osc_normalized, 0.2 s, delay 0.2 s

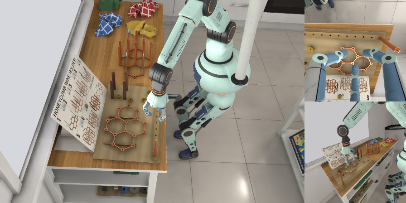R 375 398 192, 0 0 -100, 62 78 0, 40, tips 0 -28 147, 24 14 147, -24 14 146. Base. Camera 570 1184 1189, -14 -65 -75, -99 15 6

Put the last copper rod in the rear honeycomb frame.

[0.027, 0.243, -0.014, 0.000, 0.000, 0.000, 0.43, 0.000, 0.000, 0.000, 0.000, 0.000, 0.000, 0.000, 0.000, 0.000, 0.000, 0.000, 0.000]
